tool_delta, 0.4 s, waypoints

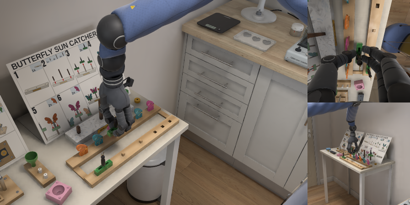R -85 742 779, 3 100 -1, 74 -3 -67, 11, tips 0 -17 176, 15 17 178, -15 16 178. Base. Camera 844, 4 63 78, 100 -6 0

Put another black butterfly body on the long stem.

R530413458500500499489t500511496i500492497m500491497 B500500500
